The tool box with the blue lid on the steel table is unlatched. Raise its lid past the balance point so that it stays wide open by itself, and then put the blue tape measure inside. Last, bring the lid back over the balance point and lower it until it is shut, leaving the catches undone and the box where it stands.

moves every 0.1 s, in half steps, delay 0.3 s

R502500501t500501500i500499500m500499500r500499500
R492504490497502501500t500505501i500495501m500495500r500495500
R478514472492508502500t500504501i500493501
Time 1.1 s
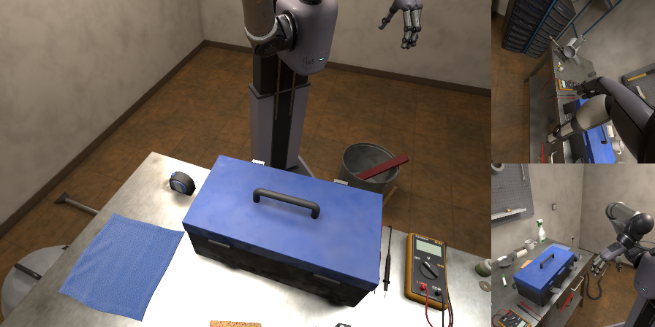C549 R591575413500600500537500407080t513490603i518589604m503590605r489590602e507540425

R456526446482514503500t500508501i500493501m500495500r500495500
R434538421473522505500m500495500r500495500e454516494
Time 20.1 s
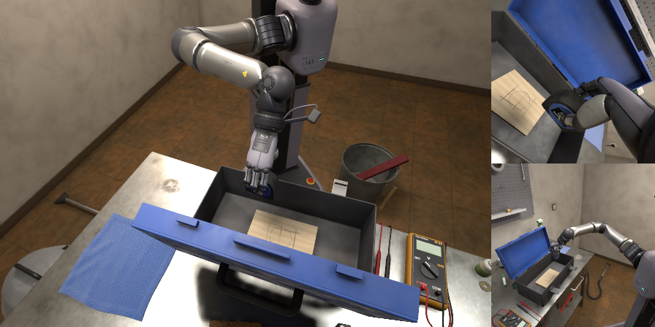C549 R514619338500600501464501407026t514522604i518561605m503560605r489559602e467580418

R634510426
R612540439
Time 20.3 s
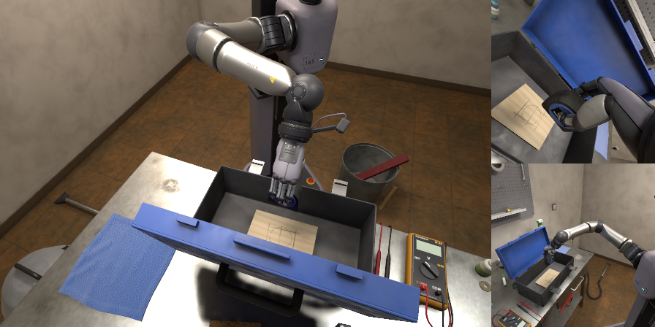C549 R526619331499600501464501407026t514522604i518561605m503560605r489559602e479574410

R585574455
R548602473
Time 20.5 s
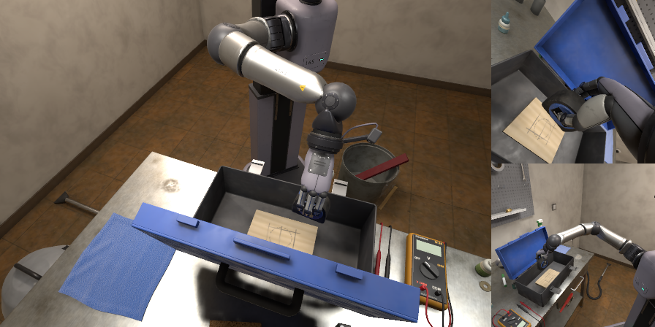C549 R539619324500600501464501407026t514522604i518561605m503560605r489559602e492573403

R519616488e524558484
R502618497
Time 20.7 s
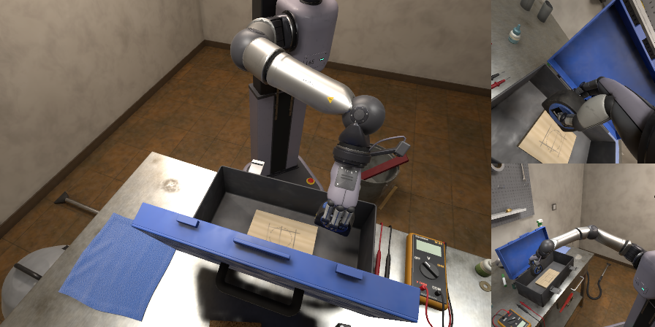C549 R549624319500600501464501407026t514522604i518561605m503560605r489559602e505574399

R497612501
R499592502
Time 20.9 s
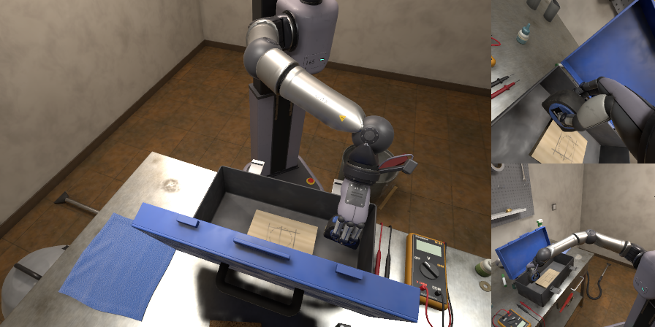C549 R553634316500600501464501407026t514522604i518561605m503560605r489559602e512579397

R501568503
R501542503
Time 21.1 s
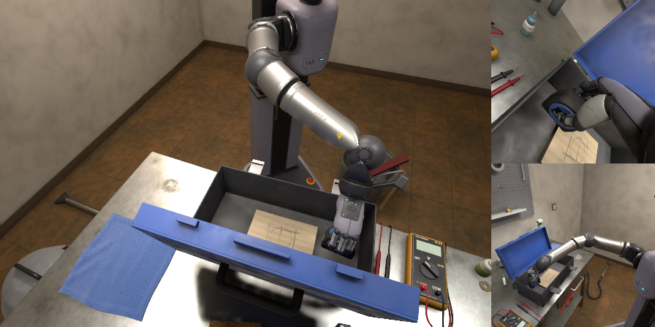C549 R553645316500600500464500407026t514522604i518561605m503560605r489559602e513584395

R501522503
hold
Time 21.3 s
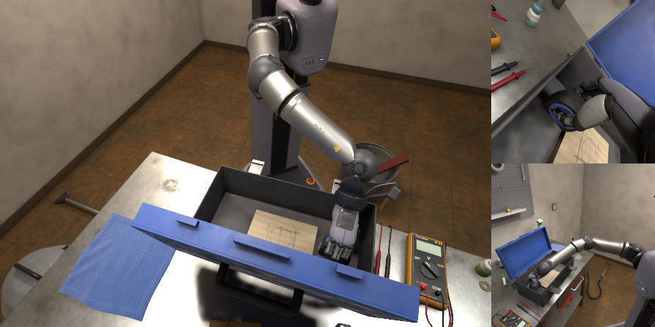C549 R553653316500600500464500407026t514522604i518561605m503560605r489559602e514588395

hold
hold
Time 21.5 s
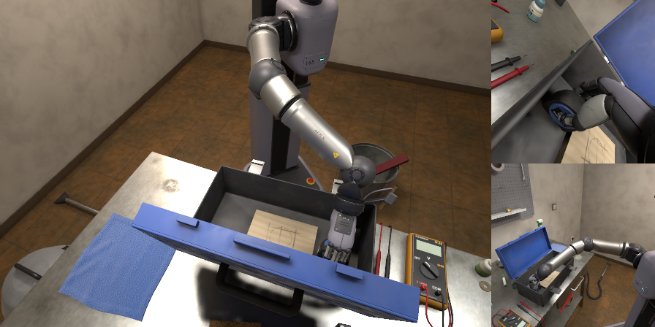C549 R553657316500600500464500407026t514522604i518561605m503560605r489559602e515590394

hold
hold
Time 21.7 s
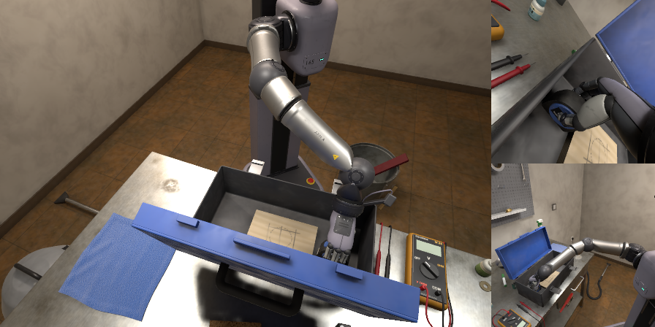C549 R553658316500600500464500407026t514522604i518561605m503560605r489559602e515591394

R500496504
R498494506
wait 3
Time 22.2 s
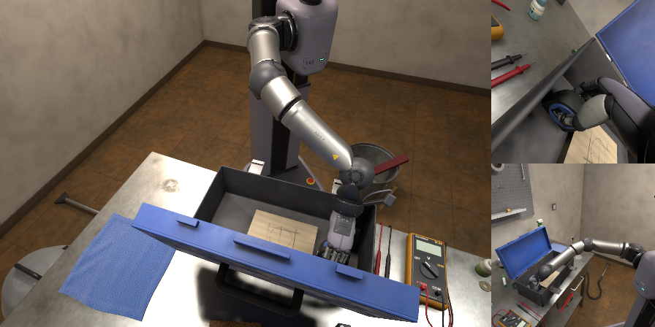C549 R553658316500600500464500407026t514522604i518561605m503560605r489559602e515591394

R501496503t498523492r501495499
hold
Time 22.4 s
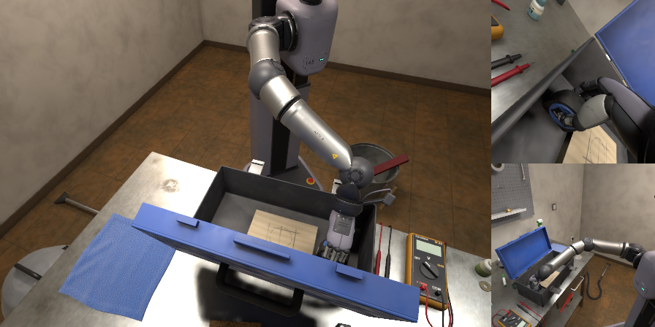C549 R553658316500600500464500407026t514522604i518561605m503560605r489559602e515591394

R501498503
hold
R501500503
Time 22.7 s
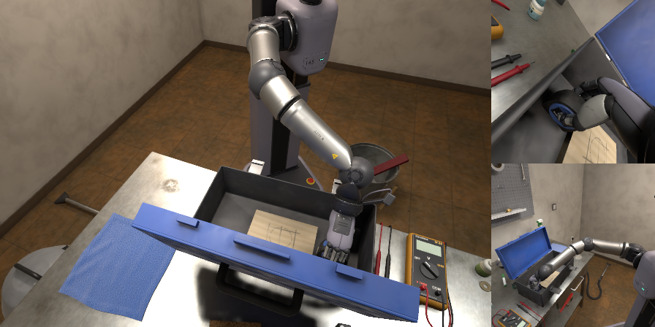C549 R553658316500600500464500407026t513522604i518561605m503560605r489559602e515591394

hold
R501498503
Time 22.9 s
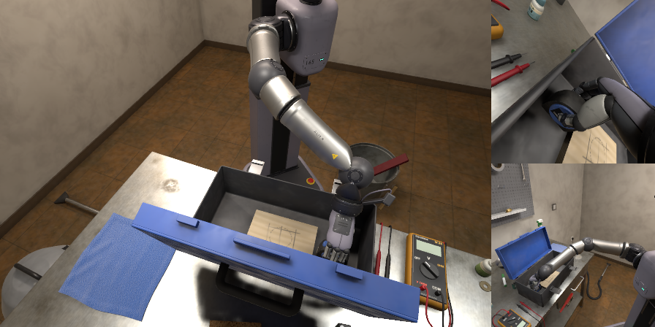C549 R553658316500600500464500407026t513521604i518561605m503560605r490559602e514591394

R501498503
hold
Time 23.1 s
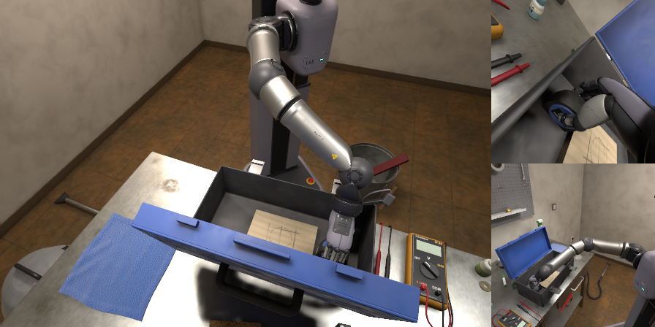C549 R553658316500600500464500407026t513521604i518561605m503560605r490559602e515591394

R501498503
R501498503
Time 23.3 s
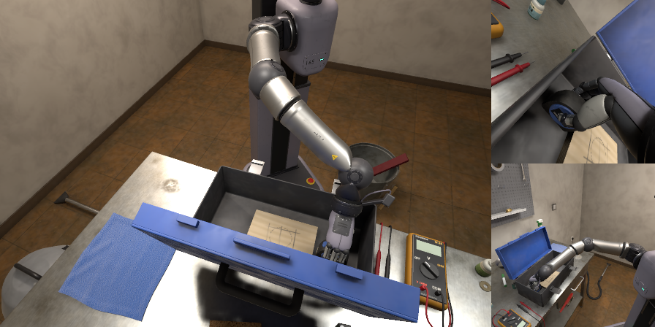C549 R553659316500600500464500407026t513521604i518561605m503560605r490559602e515591394

R502500504
Rt500523492i499488497
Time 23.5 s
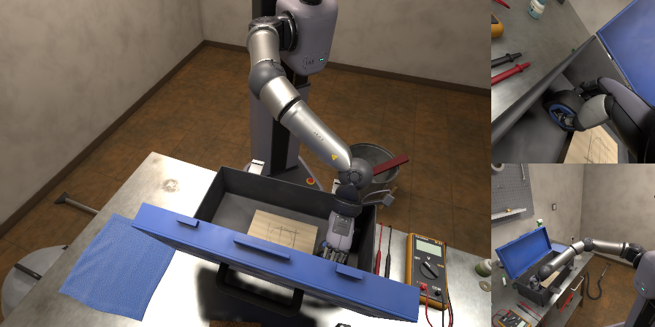C549 R553659316500600500464500407026t513521604i518561605m503560605r490559602e515591394

R501498503
R501496503
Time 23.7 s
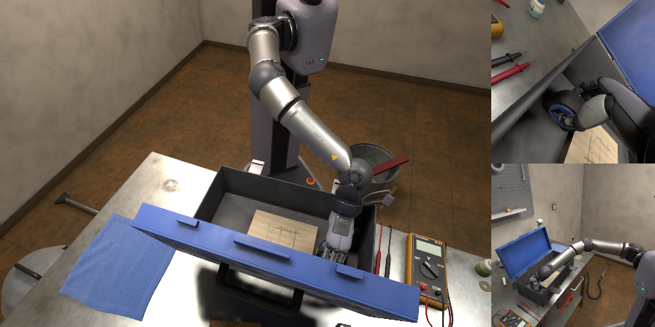C549 R553659316500600500464500407026t513521604i518561605m503560605r490559602e515591394

hold
hold
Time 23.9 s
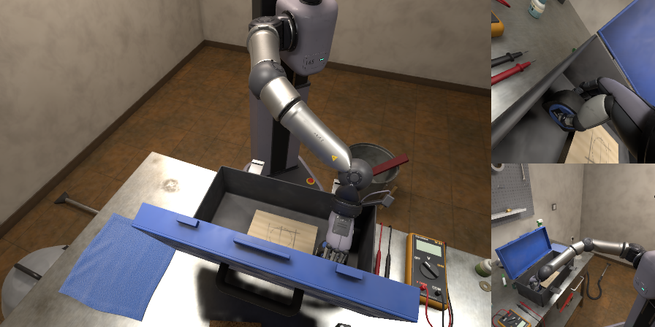C549 R553659316500600500464500407026t513521604i518561605m503560605r490559602e515591394

hold
hold
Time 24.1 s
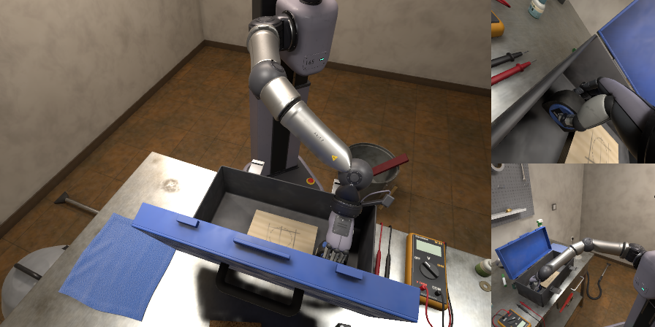C549 R553659316500600500464500407026t513521604i517561605m503560605r490559602e515591394

hold
R501498503t500516495i500491498m500494498r500496499
Rt500505499i500498500m500498500r500499500
Rt500499500i500501500m500501500r500501500
Rt500498500i500502500m500503500r500503500
Rt500497500i500503500m500504500r500504500
Rt500495500i500504500m500504500r500505500
Rt500486500i500513500m500512500r500513500
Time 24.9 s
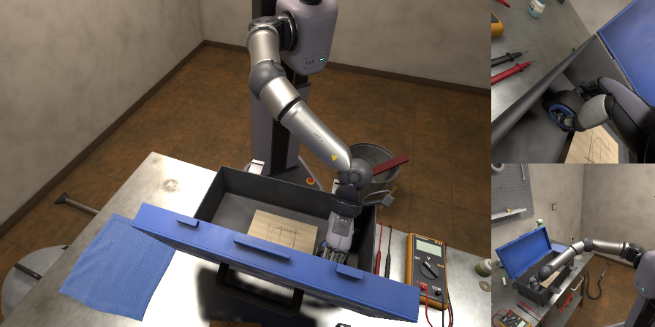C549 R553659316500600500464500407030t513519604i517562605m503561605r490560602e515591394

Rt500482500i500518500m500516500r500516500
Ri500512500m500513500r500514500
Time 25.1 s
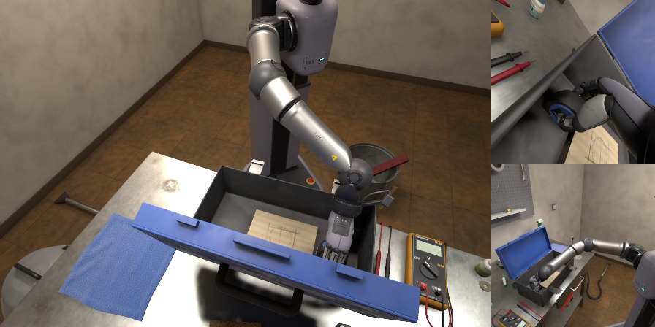C549 R553659316500600500464500407033t513518604i517564605m503563605r490562602e515591394

hold
hold
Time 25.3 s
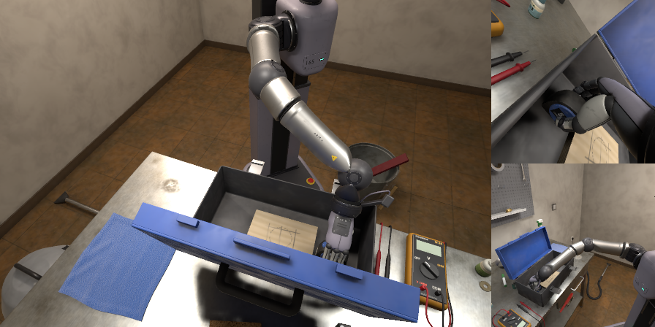C549 R553659316500600500464500407047t513511605i517571605m503570605r489569603e515591394

hold
R501492503
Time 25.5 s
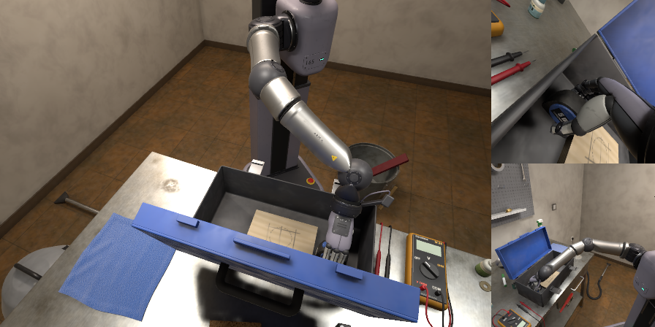C549 R553659316500600500464500407066t513501605i517580605m503579605r489578603e515591394

R501470503
R501444503
R502412504
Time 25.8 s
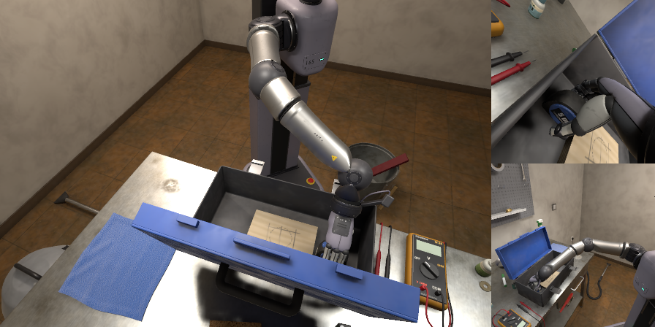C549 R553659316500600500464500407068t513499604i517580605m503580605r489580603e515591394

R501388503
R498374503e483450513
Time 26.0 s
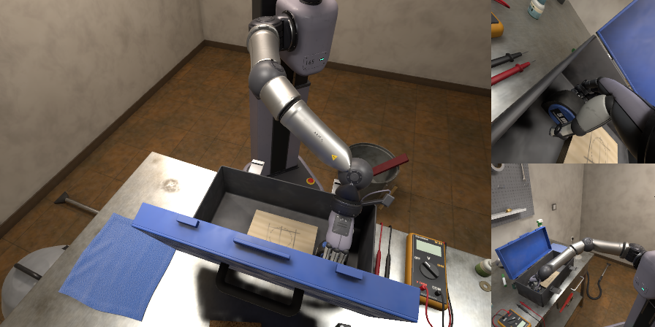C549 R553658316500600500464500407068t513499604i517580605m503580605r489580603e514591394

R492370502496498500500
R482372503492498497500
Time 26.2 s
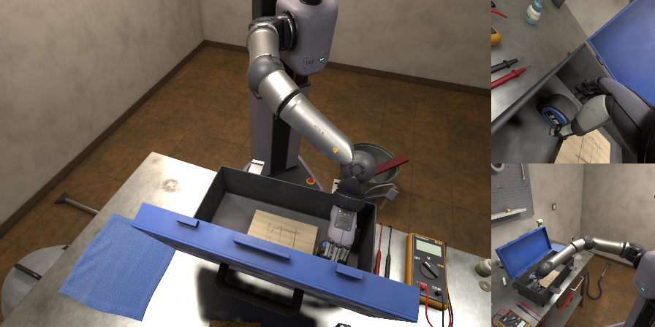C549 R553651316500600500464500407068t513499604i517580605m503580605r489580603e513587395

R469374504486498496500
R455378504480498494500
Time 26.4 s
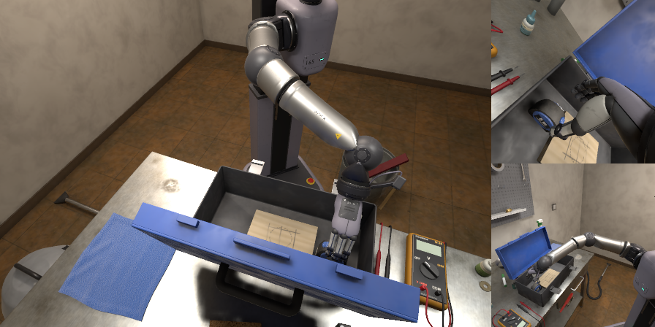C549 R553640316500600500464500407068t513499604i517580605m503580605r489580603e512582396

R443384504475496494500e426464531
R434390503472494492500e416474535
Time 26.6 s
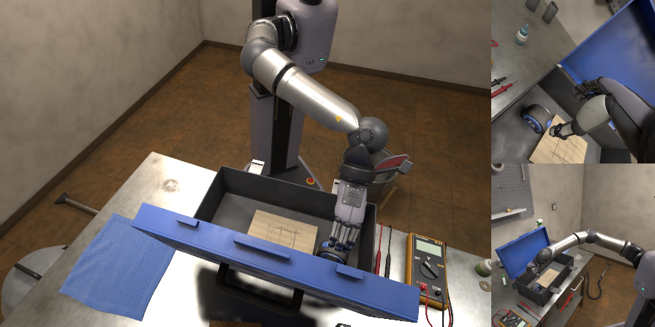C549 R551629316501600497465498406068t513499604i517580605m503580605r489580603e510577397

R430392503470494491500e414484538
R427394503469494490500
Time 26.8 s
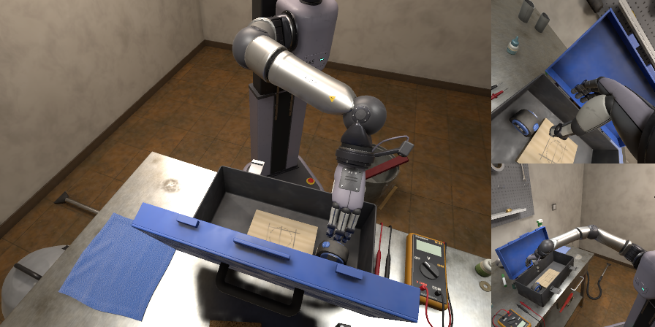C549 R548617316503600492466493406068t513499604i517580605m503580605r489580603e504572400

R426396501468494491500
R421406490468494491500
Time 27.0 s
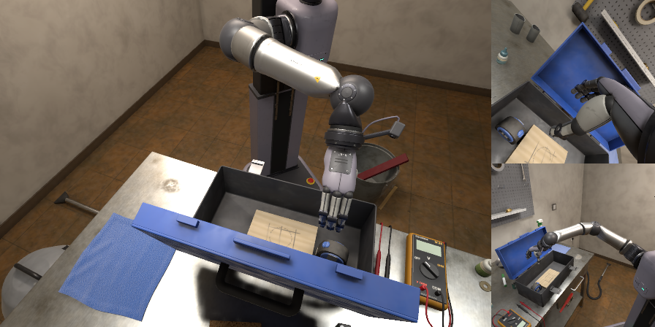C549 R542607316505598483467486407068t513499604i517580605m503580605r489580603e497570403

R417420478470494491500
R411444460477496492500
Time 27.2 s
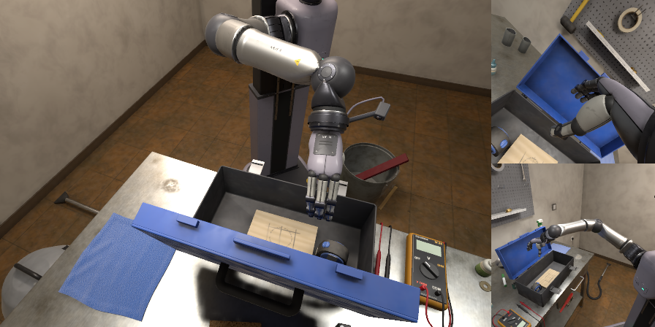C549 R535598315509596474468478408068t513499604i517580605m503580605r489580603e489568406

R409466445482498495500
R411486434486498496500
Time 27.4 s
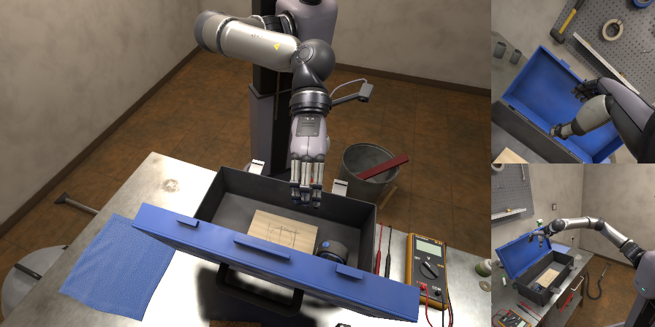C549 R528589315512593464469469410068t513499604i517580605m503580605r489580603e483568410

R417502429488498497500
R429518429e523526474
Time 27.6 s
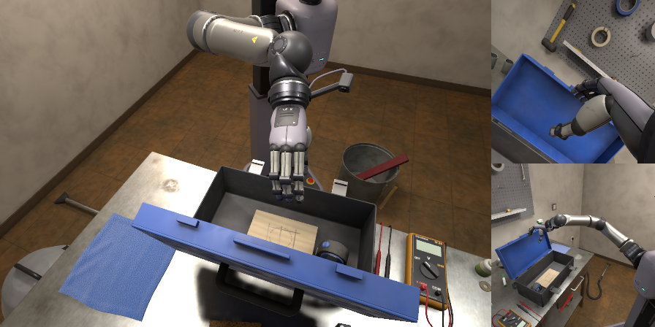C549 R520583311515589457470463412068t513499604i517580605m503580605r489580603e479569412

R442536435494500498500
R463554446
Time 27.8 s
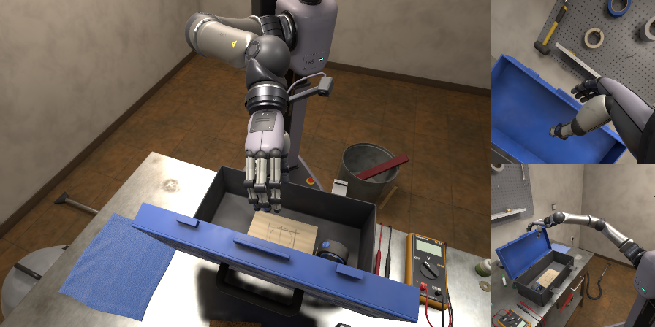C549 R512581305517587454470460414068t513499604i517580605m503580605r489580603e479570412

R480562461501500498500
R493560481507500497500
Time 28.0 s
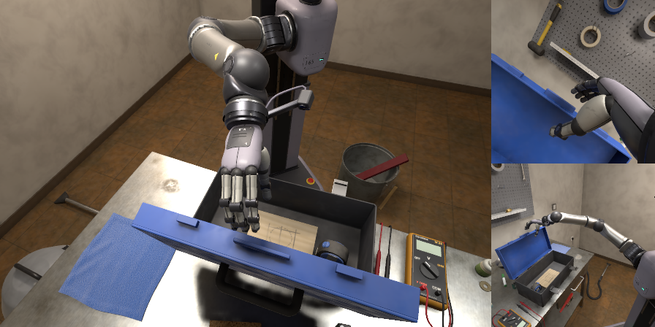C549 R505582298518586451470458414068t513499604i517580605m503580605r489580603e481572410

R499552497509500496500
R503536507
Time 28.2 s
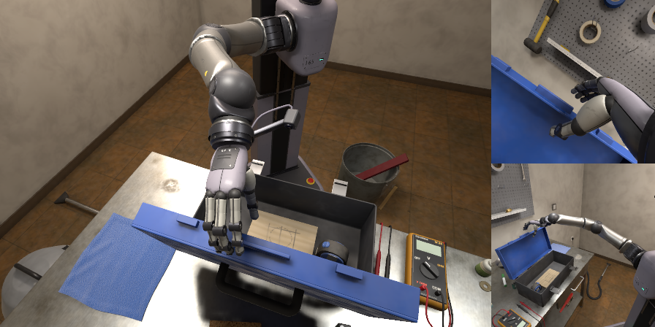C549 R500587293519585451470457415068t513499604i517580605m503580605r489580603e483575407

R505520508504500498500
R503508507
